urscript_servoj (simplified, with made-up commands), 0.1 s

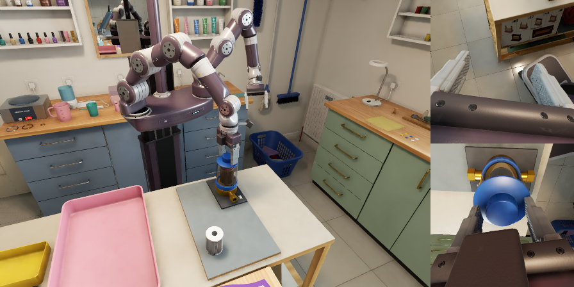R joints -24 37 15 84 3 43 116, 475 8 1084, 0 3 -100, -100 6 0, 66. L joints 80 37 -9 136 53 48 10, 237 414 1110, 54 -35 -77, -64 -76 -10, 94. Torso joints 861. Base. Camera 1068 -531 1654, -66 53 -54, 61 79 1
right: servoj([-0.4240, 0.6476, 0.2676, 1.4673, 0.0469, 0.7444, 2.0163])
right: rq_move(76)
left: servoj([1.3876, 0.6481, -0.1512, 2.3775, 0.9325, 0.8295, 0.1782])
left: rq_move(0)
set_torso([0.861])
set_base([0.000, 0.000, 0.0000])

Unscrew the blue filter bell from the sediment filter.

right: servoj([-0.4250, 0.6504, 0.2659, 1.4636, 0.0457, 0.7484, 2.0183])
right: rq_move(184)
left: servoj([1.3870, 0.6486, -0.1513, 2.3767, 0.9324, 0.8296, 0.1790])
set_base([0.000, 0.000, 0.0002])
